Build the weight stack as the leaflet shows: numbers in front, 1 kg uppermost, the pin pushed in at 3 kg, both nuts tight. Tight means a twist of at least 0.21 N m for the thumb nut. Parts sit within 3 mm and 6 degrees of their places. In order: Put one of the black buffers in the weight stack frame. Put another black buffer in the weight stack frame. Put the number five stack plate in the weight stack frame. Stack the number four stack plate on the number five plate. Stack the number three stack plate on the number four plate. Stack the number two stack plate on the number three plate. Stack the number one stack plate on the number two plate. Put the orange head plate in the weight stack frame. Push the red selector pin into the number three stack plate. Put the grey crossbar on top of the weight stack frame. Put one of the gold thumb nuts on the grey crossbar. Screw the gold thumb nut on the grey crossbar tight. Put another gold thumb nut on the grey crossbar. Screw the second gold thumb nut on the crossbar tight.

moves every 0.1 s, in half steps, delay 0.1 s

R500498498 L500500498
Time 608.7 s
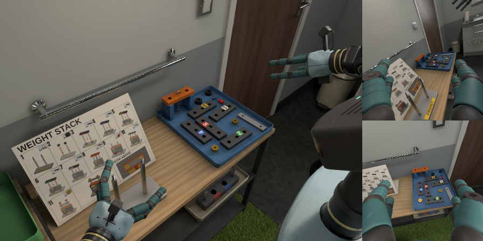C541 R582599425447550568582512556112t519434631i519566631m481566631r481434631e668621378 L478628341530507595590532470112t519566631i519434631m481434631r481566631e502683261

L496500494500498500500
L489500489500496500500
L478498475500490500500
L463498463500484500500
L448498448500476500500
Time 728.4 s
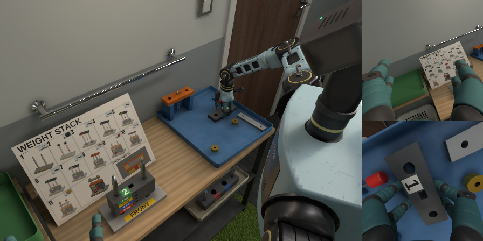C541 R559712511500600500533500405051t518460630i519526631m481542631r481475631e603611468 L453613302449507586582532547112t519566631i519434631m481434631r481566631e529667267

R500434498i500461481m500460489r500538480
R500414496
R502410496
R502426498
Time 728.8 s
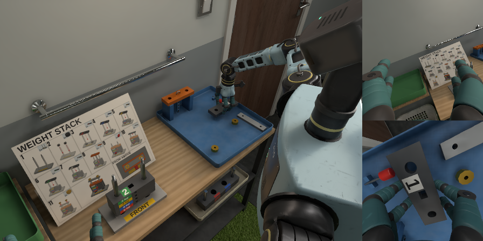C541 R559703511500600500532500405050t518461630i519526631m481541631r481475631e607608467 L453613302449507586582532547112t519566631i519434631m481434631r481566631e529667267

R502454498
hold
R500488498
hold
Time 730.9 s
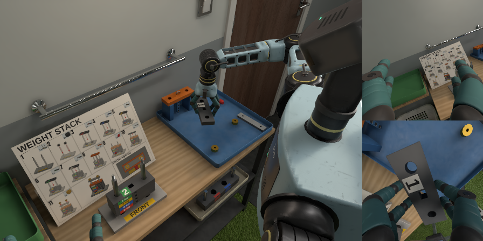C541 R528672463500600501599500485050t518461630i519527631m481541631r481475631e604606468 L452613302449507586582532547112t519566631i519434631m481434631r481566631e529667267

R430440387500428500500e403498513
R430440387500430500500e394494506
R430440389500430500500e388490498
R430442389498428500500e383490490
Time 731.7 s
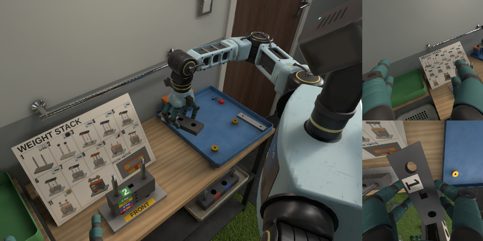C541 R504655426500600500576499565050t518461630i519527631m481541631r481475631e568605467 L452613302449507585582532547112t519566631i519434631m481434631r481566631e529667267

R425488381498424502500e381498436
R425498381498424500500e389500428
R427506381498424500500e396500415
R428510383500424502500e401502409
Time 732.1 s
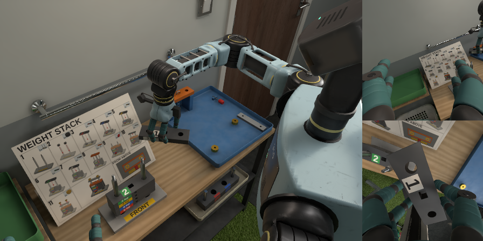C541 R490653406501600500540499592050t518461630i519527631m481541631r481475631e547604456 L452613302449507585582532547112t519566631i519434631m481434631r481566631e529667267

R428510385500426504500e413502404
R432508393498432504500e425504405
R441508406498440502500e439502410
R457504429498454502500e457502429
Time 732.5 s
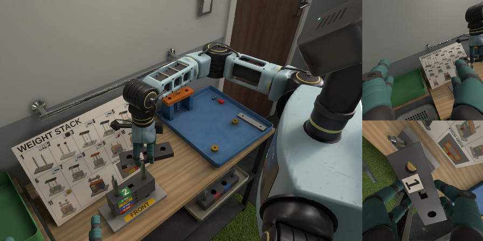C541 R478656386501600501497499600050t518461630i519527631m481541631r481475631e531605440 L452613301449507585582532547112t519566631i519434631m481434631r481566631e529667267

R471502452498468502500e472500450
R486498477498482502500
R495496492
hold
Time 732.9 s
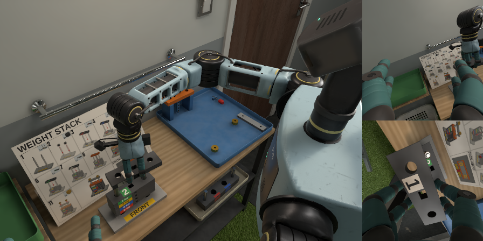C541 R471657375501600500474500597050t518461630i519527631m481541631r481475631e525605430 L452613301449507586583532547112t519566631i519434631m481434631r481566631e529667267

hold
hold
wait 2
R504492504
hold
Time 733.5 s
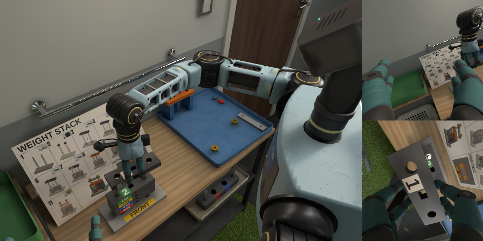C541 R471658375501600500473500596050t518461630i519527631m481541631r481475631e525605430 L452613301449507586583532547112t519566631i519434631m481434631r481566631e529667267

R504492504
hold
R504492502
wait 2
R493494513500496502500
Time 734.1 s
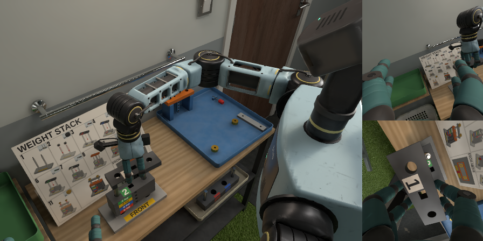C541 R471658375501600500473500596050t518461630i519527631m481541631r481475631e525605430 L452613301449507586583532547112t519566631i519434631m481434631r481566631e529667267

R482498525500490502500
R473502538500486502500
R471506540500484500500
R480514531
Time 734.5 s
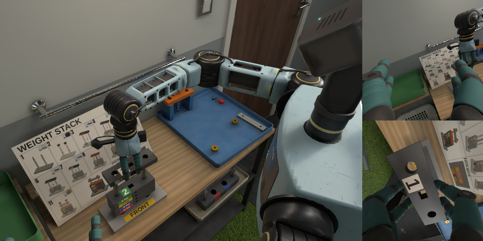C541 R468659379500600500468500595050t518461630i519527631m481541631r481475631e525605430 L452613301449507586583532547112t519566631i519434631m481434631r481566631e529667267

R491524517
R500532506
R502536502
R504540502
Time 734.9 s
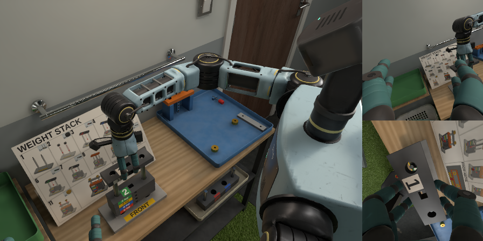C541 R465664382500600500464500593050t518461630i519527631m481541631r481475631e525607430 L452613301449507586583532547112t519566631i519434631m481434631r481566631e529667267

R504548502
R504564500
R504574500t500525496r500538481
R504568500
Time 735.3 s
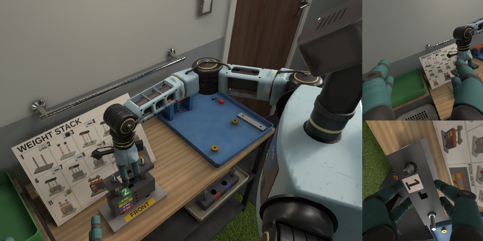C541 R465674383500600500464500593050t518461630i519527631m481541631r481475631e525611430 L452613301449507586583532547112t519566631i519434631m481434631r481566631e529667267

R504552500500498502500
R504536502
R504524502
R504512502
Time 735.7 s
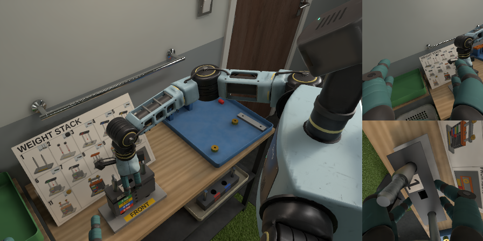C541 R465684382500600500464500593049t518461631i519527631m481541631r481475631e526617428 L452613301449507586583532547112t519566631i519434631m481434631r481566631e529667267

hold
hold
hold
Rt500485500i500503500m500511500r500496500
Rt500479499i500511500m500514499r500489500
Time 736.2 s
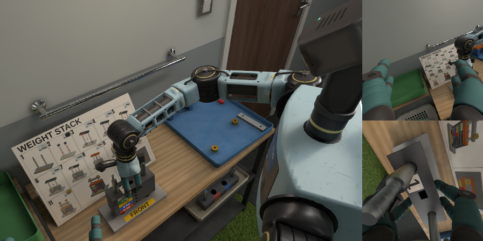C541 R465686383500600500464500593050t518461631i519527631m481541631r481475631e526618428 L452613301449507586583532547112t519566631i519434631m481434631r481566631e529667267

Rt500475496m500516498r500489500
Rt500490498i500511499m500512498r500490499
R502506500t500505501i500501500m500501500r500499500
Rt500510502i500496500m500496501r500503500
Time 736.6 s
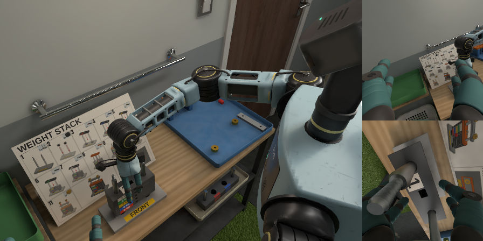C541 R465685382500600500464500593082t518439629i519538631m481556630r481464631e526617428 L452613301449507586582532547112t519566631i519434631m481434631r481566631e529667267

Rt500509502i500494501m500495501r500505501
Ri500495500
Rm500498500r500502500
hold
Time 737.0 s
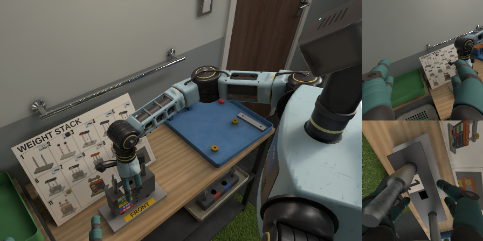C541 R465686382500600500464500593066t518450631i519532631m481551631r481468631e526618428 L452613301449507586583532547112t519566631i519434631m481434631r481566631e529667267

R502498502
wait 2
R502478502t500512500i500488500m500488500r500512500
R502456502
R502420502t500511500i500496500m500488500
R504394502t500499500i500502500m500488500r500499500
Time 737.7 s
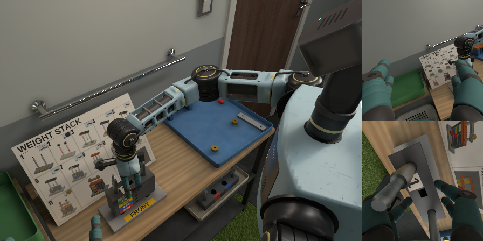C541 R465684383500600500464500593053t518459631i519527632m481543631r481473632e526617429 L452613301449507586583532547112t519566631i519434631m481434631r481566631e529667267

R515380507500500502500i500506500m500488500r500495500
R529388520500498506500m500488500
R557434544501494516500m500488500
R587486566502492524500t500504500i500492498m500494499r500508498
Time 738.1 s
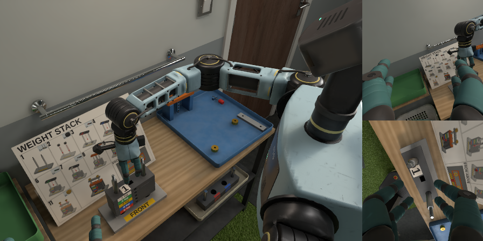C541 R467665383498600500463499593055t518458631i519529631m481530631r481474631e527608433 L452613301449507586583532547112t519566631i519434631m481434631r481566631e529667267

R606526581504490528500t500516498i500476493m500482494r500524492
R614542584504490528500t500509500i500495500m500495500r500505500
R616546582502488522500t500512500i500498501r500500501
R616546580501488514500t500511500r500494503
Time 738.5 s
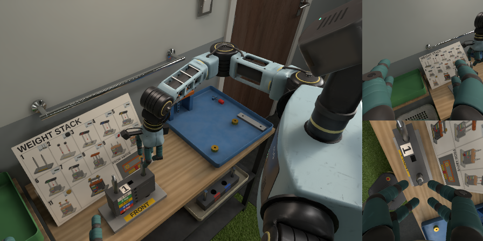C541 R481665396482598502459491591030t518469631i519515628m481516629r481487628e542608452 L452613302449507586583532547112t519566631i519434631m481434631r481566631e529667267

R616546578498488502500t500506500i500498500m500498500r500502500
R614546578497490492500t500511496i500480493m500481492r500518493
R614546578495490480500t500504500i500500501m500501500r500499500
R614544580492488471500t500506499i500494498m500494498r500505498
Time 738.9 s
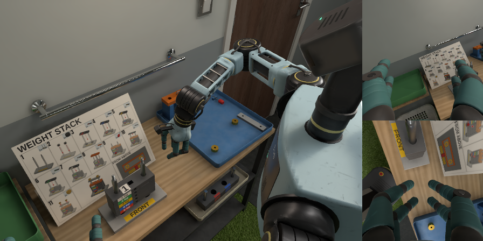C541 R500673409476597500454489588020t518479630i519514629m481514629r481487629e565611466 L452613301449507586583532547112t519566631i519434631m481434631r481566631e529667267

R614544580491488465500t500499502i500510503m500510504r500490504
R616544578489488465500
R616542574490488467500
R617542572492490471500
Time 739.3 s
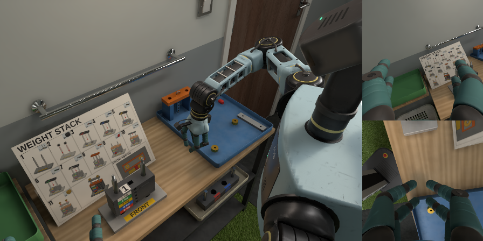C541 R520681423493600494447502585018t518482631i519516630m481515630r481484630e585610469 L452613302449507586583532547112t519566631i519434631m481434631r481566631e529667267

R621540570492490476500m500502500
R625540565493490482500r500499500
R627536563493490488500
R629536559495492492500
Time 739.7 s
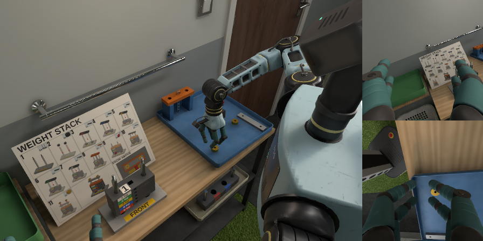C541 R540687435508599488443514581022t518481631i519519631m481519631r481481631e603608468 L452613302449507586583532547112t519566631i519434631m481434631r481566631e529667267

R629534559496492496500e609472454
R628534557498492496500e600472447
R622534555496492496500
R614532550496492496500
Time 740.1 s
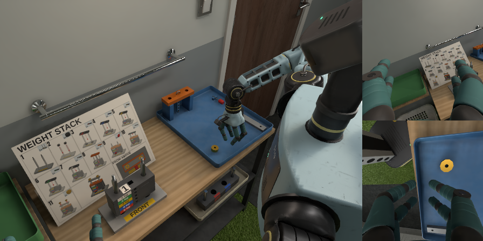C541 R561694445511598486439518578022t518481631i519519631m481519631r481481631e622603460 L453613302449507586583532547112t519566631i519434631m481434631r481566631e529667267

R591524542
R566516529500496498500
R537508515
R517504507
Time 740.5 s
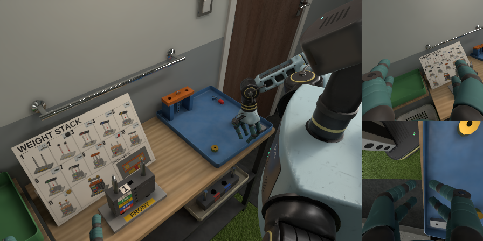C541 R578698453513598484437520575022t518481631i519519631m481519631r481481631e631599454 L453613302449507586582532547112t519566631i519434631m481434631r481566631e529667267

hold
R502500500
hold
hold
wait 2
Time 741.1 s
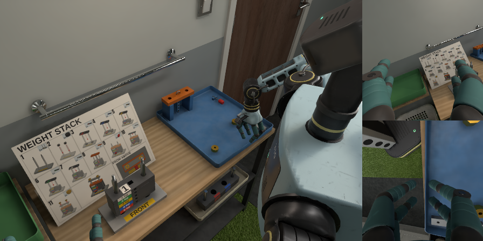C541 R580699454514598485437521575022t518481631i519519631m481519631r481481631e632598453 L453613302449507586582532547112t519566631i519434631m481434631r481566631e529667267

R498500496
hold
hold
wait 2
R500516498
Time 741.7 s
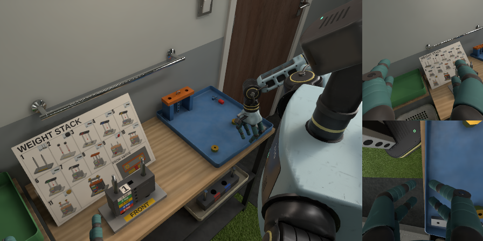C541 R580699454514598485437521575022t518481631i519519631m481519631r481481631e632598453 L453613302449507586582532547112t519566631i519434631m481434631r481566631e529667267

R500532500
R502546500
R502550500
R502544500
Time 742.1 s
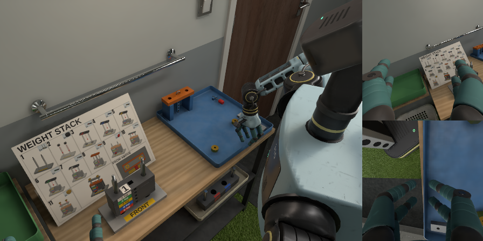C541 R580705454514598484437521575022t518481631i519519631m481519631r481481631e629599455 L453613302449507586582532547112t519566631i519434631m481434631r481566631e529667267

R502534498e483514513
R502518498e494512504
R500508498500498502500
hold
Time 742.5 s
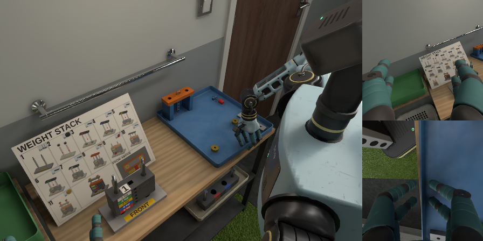C541 R580710454514598484437521575022t518481631i519519631m481519631r481481631e626602458 L452613302449507586583532547112t519566631i519434631m481434631r481566631e529667267

hold
R502498500500500500500
hold
Rt500505500i500496500m500495500r500506500
hold
Rt500505500i500496500m500495500r500506500
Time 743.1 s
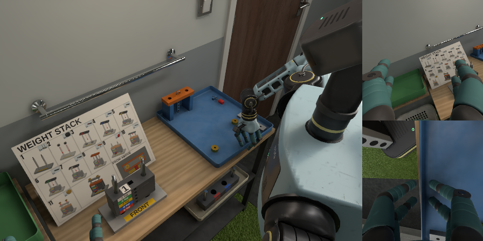C541 R580710454513598484436521574020t518482631i519518631m481518631r481482631e626602458 L453613302449507586582532547112t519566631i519434631m481434631r481566631e529667267

Rt500505500i500496500m500495500r500506500
Rt500505500i500496500m500495500r500506500
Rt500505500i500496500m500495500r500506500
Rt500505500i500496500m500495500r500506500
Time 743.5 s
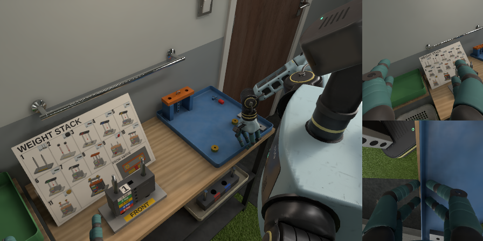C541 R580710454513598484436521574008t518489631i519513631m481512631r481489631e626602458 L453613302449507586582532547112t519566631i519434631m481434631r481566631e529667267

Rt500505500i500496500m500495500r500501499
Rt500500499i500496500m500495500r500500499
Rt500499499i500496500m500500499
Rt500506498i500494498m500492497r500509497
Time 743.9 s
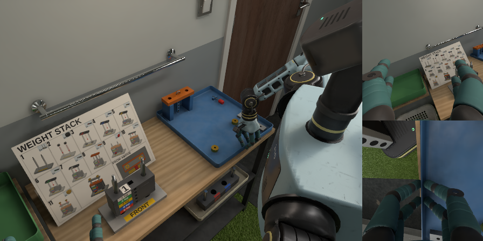C541 R580710454513598484436521574001t518492632i519509631m481509632r481491632e626602458 L453613302449507586582532547112t519566631i519434631m481434631r481566631e529667267

Rt500517493i500481490m500479488r500523488
Rt500525486i500470479m500468478r500534477
Rt500526484i500467475m500465474r500536473
R504498496
